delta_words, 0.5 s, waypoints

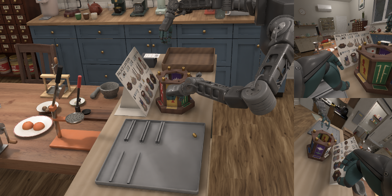R 77 692 1991, 0 100 0, -59 0 -81, 28, tips 15 26 124, 24 68 125, 6 69 125, -10 41 66. L 84 819 1473, 4 86 52, 92 16 -35, 26, tips 15 -19 124, 15 -77 125, 6 -43 75, -10 -40 66. Base. Camera 988, -4 48 88, 100 7 0

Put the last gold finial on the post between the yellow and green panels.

R away 1 tipaway 0 close 1t500500500i500500500m500499499r500500500 L right 82 down 110 near 123 tipaway 6 ccw 33 tipright 9 close 8t500496500i500508500m500500500r500500500 B500500500
